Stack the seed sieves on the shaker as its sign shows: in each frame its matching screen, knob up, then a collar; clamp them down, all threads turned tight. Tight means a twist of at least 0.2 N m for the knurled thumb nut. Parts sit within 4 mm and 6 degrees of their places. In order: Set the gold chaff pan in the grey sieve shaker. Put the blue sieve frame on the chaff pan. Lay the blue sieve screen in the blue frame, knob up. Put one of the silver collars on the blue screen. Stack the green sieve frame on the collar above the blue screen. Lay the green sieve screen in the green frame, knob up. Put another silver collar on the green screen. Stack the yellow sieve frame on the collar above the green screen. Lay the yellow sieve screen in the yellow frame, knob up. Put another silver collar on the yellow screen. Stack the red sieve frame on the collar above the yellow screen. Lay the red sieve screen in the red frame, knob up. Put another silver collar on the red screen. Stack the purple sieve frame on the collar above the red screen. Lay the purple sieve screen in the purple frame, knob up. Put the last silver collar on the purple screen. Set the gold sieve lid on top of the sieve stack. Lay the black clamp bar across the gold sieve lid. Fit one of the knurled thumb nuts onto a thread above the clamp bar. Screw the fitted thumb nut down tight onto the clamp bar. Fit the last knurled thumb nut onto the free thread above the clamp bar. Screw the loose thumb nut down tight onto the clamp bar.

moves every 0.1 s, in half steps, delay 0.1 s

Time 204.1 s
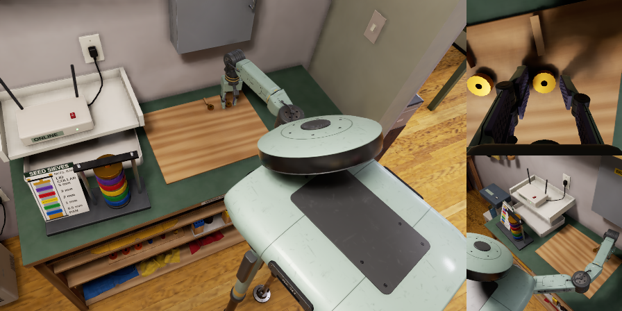C553 R526786536500600500597500525042e576729461

R500500500500500500477
hold
hold
hold
hold
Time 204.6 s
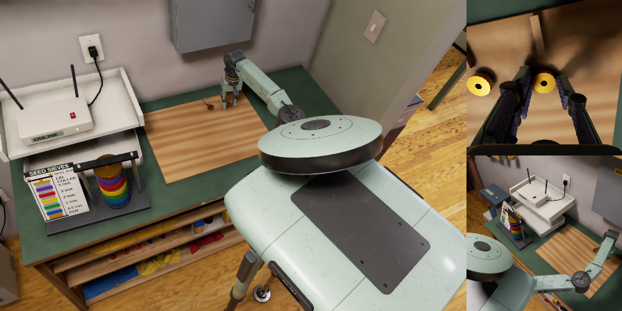C553 R526786536500600500597500525028e576729461

hold
hold
hold
hold
